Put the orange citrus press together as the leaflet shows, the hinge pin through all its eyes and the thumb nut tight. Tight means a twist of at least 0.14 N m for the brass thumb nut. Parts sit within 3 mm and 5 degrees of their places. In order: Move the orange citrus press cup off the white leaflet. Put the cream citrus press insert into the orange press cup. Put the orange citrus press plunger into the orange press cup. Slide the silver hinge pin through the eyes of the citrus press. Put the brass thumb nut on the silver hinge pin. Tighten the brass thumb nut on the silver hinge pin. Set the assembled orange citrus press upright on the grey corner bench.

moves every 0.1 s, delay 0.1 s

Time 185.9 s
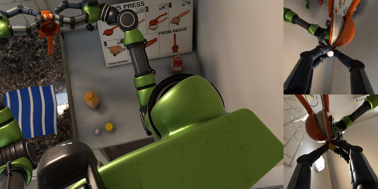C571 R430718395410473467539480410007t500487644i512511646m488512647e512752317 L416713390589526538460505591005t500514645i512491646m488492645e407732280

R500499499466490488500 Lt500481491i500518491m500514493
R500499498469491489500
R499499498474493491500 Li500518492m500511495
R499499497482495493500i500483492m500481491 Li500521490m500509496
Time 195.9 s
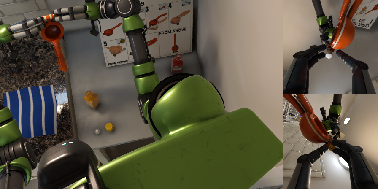C571 R430718395409473468541423451006t500487644i512510646m488511646e510749326 L416717389591505541467567566027t500523646i512479646m488478647e406732280

L499492499489501505500
hold
hold
hold
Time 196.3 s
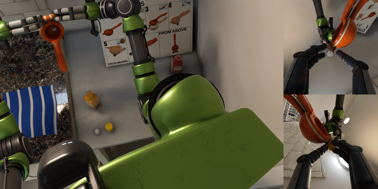C571 R430718395409473468541423451006t500487644i512510646m488511646e510749326 L416716389591513539464573559026t500522645i512479647m488479647e405729284

L500499497
Lt500498500i500502500m500503500
Lt500496500i500505500m500505500
Lt500496500m500505500
Lt500496500i500505500m500505500
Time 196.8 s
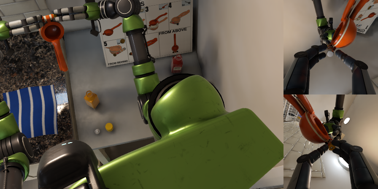C571 R430718395409473468541423451006t500487644i512510646m488511646e510749326 L416716389591514539464573559021t500520645i512482647m488481647e405728284

Lt500496500i500505500m500505500
Lt500496500i500505500m500505500
Lt500496500i500505500m500505500
Lt500495500i500505500m500505500
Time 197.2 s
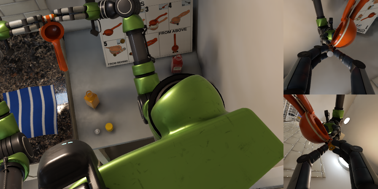C571 R430718395409473468541423451006t500487644i512510646m488511646e510749326 L416716389591514539464573559013t500516645i512486647m488486647e405728284

Lt500501500i500505500m500500499
Lt500499500i500501500m500502499
Lt500490495i500507496m500509496
Lt500479490i500513493m500517493
Lt500477488i500516492m500519492
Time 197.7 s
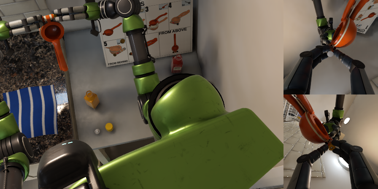C571 R430718395409473468541423451006t500487644i512510646m488510646e510749326 L416716389591514539464573559010t500516646i512490647m488487647e405728284

Lt500479490i500514494
hold
Rt500525487i500479489 Li500513494m500519492
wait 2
L500498499499501502500
L500496499498502504500
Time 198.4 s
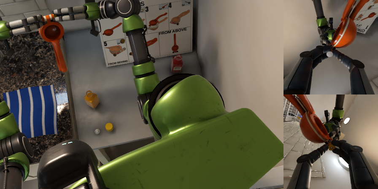C571 R430718395409473468541423451006t500487644i512510646m488510646e510749326 L416716389591514539464573559005t500512644i512492646m488488647e405728284

L500495500497504506500
L500495501497504506500
L500495501497504506500
L500495500497504506500
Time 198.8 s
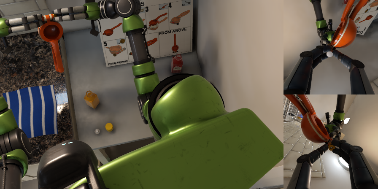C571 R430718395409473468541423451006t500487644i512510646m488510645e510749326 L416715389592520535462572558005t500512644i512492646m488488647e404725287

L500496499
hold
Lt500479490i500514494m500520491
hold
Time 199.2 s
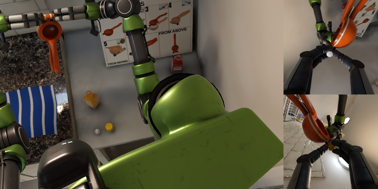C571 R430718395409473468541423451006t500487644i512510646m488510645e510749326 L416714390592525531461572557005t500512644i512492646m488488646e404722289

hold
L500499498505501502500t500479489i500515493
L500499498511503504500
L500498498516504507500
L499498498519505508500
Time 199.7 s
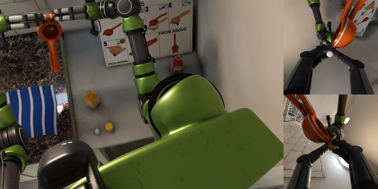C571 R430718395409473468541423451006t500487644i512510646m488510645e510749326 L416714390591525531460568561005t500512644i512492646m488488646e404723289

L499498499520506508500t500477488i500516492m500522490
L499499498521506507500t500475486i500518491m500524488
L500498498519505507500t500472484i500517491m500527486
Rt500526486i500479490m500475486 L500498498517504506500
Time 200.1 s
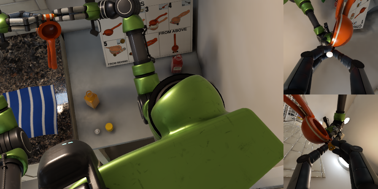C571 R430718395409473468541423450006t500486645i512510646m488510645e510749326 L416714390591527531460548578003t500512644i512495645m488488646e404726286

L500498498511503504500t500473484
Lm500526487
hold
hold
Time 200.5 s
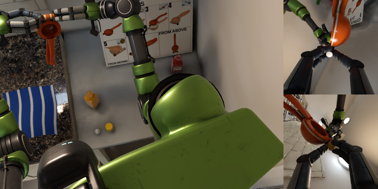C571 R430718395409473468541424450006t500486645i512510646m488509645e510749326 L416714390591527531461534585003t500511644i512495645m488488646e405727285

L499499498494498498500
L499499498489496496500
L500499498489496496500
L500499498m500528485
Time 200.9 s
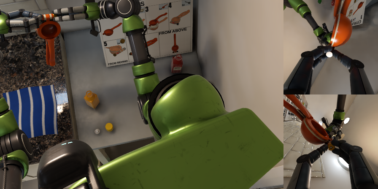C571 R430718395409473468541423450006t500486645i512510646m488509645e510749326 L416714390591527532460542581002t500511644i512495645m488488647e405727285

Rt500527486m500476487
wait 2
Rt500514494i500489495m500487494
Rt500499500i500499500m500499500
Rt500499500i500501500m500501500 Li500515492m500529484
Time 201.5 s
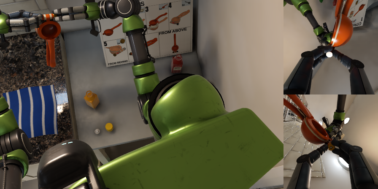C571 R430718395409473468541423451007t500486645i512510646m488510645e510749326 L416714390591526532459546579002t500511644i512495644m488488647e405726286

Rt500498500i500503500m500502500
Rt500498500i500505500m500503500 Lt500476487i500512494m500527486
Rt500495499i500510500m500507500 Lt500481491i500508497m500523489
Rt500495500i500510501m500508501 Lt500480490i500508496m500524488
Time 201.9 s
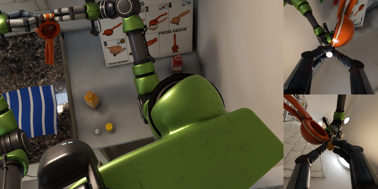C571 R430718395409473468541423451014t500481645i512512646m488512645e510749326 L416714390591527532459545579002t500511644i512496644m488488647e405726286

Rt500495500i500507501m500507501 Lt500478488i500510495m500526486
Rt500498501 Lt500475485i500513493m500528484
Rt500501500 Lt500473484i500514493m500530483
Lt500474485
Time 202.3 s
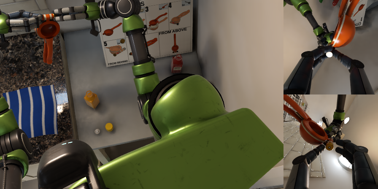C571 R430718395409473468541423451027t500476645i512521647m488519646e510749326 L416714390591527532459545579002t500511644i512496644m488488647e405726286

Rm500501500 Li500513493
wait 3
R501499498
R504500499
R509502501
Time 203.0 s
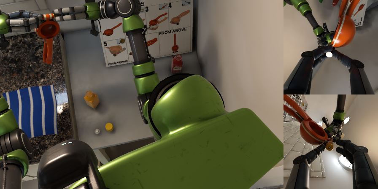C571 R430718395409473468541423451026t500478645i512521647m488521646e510749326 L416714390591527532459545579002t500511644i512496644m488488647e405726286

R515503502498501500500
R522504502494503500500
R524503497487506500500
R523500491479510500500
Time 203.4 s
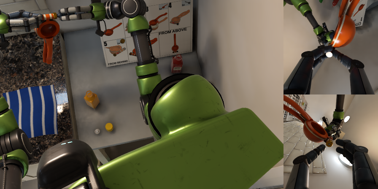C571 R436719397409471471540421453026t500478645i512521647m488521646e512750325 L416714390591527532459545579002t500511644i512496644m488488647e405726286

R518498484471513500500
R512495478464516500500 Li500512494m500531482
R506494475461517501500
R502493474459517502500
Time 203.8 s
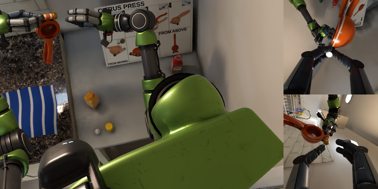C571 R442719393406466493534410474026t500478645i512521647m488521646e516754313 L416714390591527532459545579002t500511644i512496644m488488647e405726286

R499494476458516503500
R496494477458515503500
R493495480458515504500
R491495481458515506500
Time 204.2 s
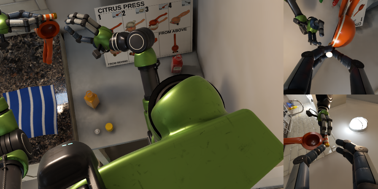C571 R441717385410472533536409519026t500478645i512521647m488521646e518757298 L416714390591527532459545579002t500511644i512496644m488488647e405726286

R489496483458515508500
R487497484459514509500
R486498486459515511500
R485501488460516513500
